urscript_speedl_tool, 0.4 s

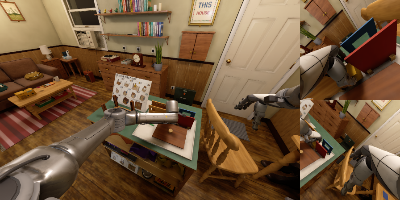R 430 333 315, 0 100 0, 20 0 98, 104, tips 9 -10 133, 25 112 135, 7 113 135, -11 113 131. L 194 615 571, -2 100 5, -44 4 -90, 29, tips 13 -17 134, 16 -77 135, 7 -47 75, -11 -43 67. Base. Head 11 37. Camera 678, 0 61 79, 100 0 0

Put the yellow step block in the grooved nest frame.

speedl(in_tool([0.000, 0.000, 0.000, 0.00, 0.00, 0.00]), a=5) # right
rq_move(0) # right
set_thumb([0.000, 0.000, 0.000]) # right
set_index([0.000, 0.000, 0.000]) # right
set_middle([0.000, 0.000, 0.000]) # right
set_ring([0.000, 0.000, 0.000]) # right
speedl(in_tool([-0.004, -0.001, -0.081, 0.00, 0.00, 0.00]), a=5) # left
rq_move(220) # left
set_thumb([0.000, 0.000, 0.000]) # left
set_index([0.000, 0.000, 0.000]) # left
set_middle([0.000, 0.000, -0.010]) # left
set_ring([0.000, -0.003, -0.007]) # left
set_base([0.000, 0.000, 0.000])
set_head([0.00, 0.00])
